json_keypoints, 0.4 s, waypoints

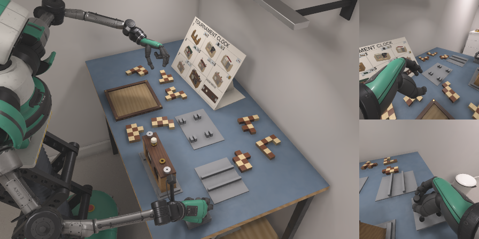R 620 -210 46, 13 65 -75, 98 -20 0, 26, tips 15 25 124, 24 65 126, 6 67 125, -10 40 66, -22 40 59. L 488 409 207, 16 -61 -78, -96 7 -26, 41, tips 14 -19 125, 24 -75 126, 6 -74 125, -10 -40 66, -21 -39 59. Base. Camera 520 -858 1096, 4 71 -70, 100 -5 0
{"right": {"points": [604.1, -288.1, 135.6, 597.6, -205.6, 45.7, 642.5, -214.6, 45.9], "thumb": [14.8, 25.5, 124.3], "index": [23.7, 65.1, 125.7], "middle": [6.5, 67.3, 125.1], "ring": [-9.6, 40.5, 66.2], "little": [-21.5, 39.5, 59.0]}, "left": {"points": [468.6, 482.6, 300.0, 458.5, 411.5, 199.1, 517.1, 407.1, 214.7], "thumb": [14.4, -18.9, 124.6], "index": [24.1, -74.8, 125.9], "middle": [6.5, -74.4, 125.3], "ring": [-10.2, -40.2, 66.0], "little": [-21.2, -39.5, 59.1]}, "base": [0.0, 0.0, 0.000]}

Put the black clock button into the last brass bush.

{"right": {"points": [604.7, -287.8, 135.6, 603.7, -205.9, 46.4, 636.3, -212.5, 46.2], "thumb": [14.8, 29.0, 124.4], "index": [23.8, 58.4, 125.4], "middle": [6.5, 59.0, 125.1], "ring": [-9.6, 39.8, 65.5], "little": [-21.3, 39.4, 58.4]}, "left": {"points": [469.1, 483.5, 299.8, 458.8, 412.4, 198.9, 517.7, 407.9, 214.5], "thumb": [14.5, -18.5, 124.6], "index": [24.1, -75.2, 125.9], "middle": [6.4, -74.7, 125.2], "ring": [-10.3, -40.3, 65.6], "little": [-20.9, -39.5, 59.1]}, "base": [0.0, -0.1, 0.000]}
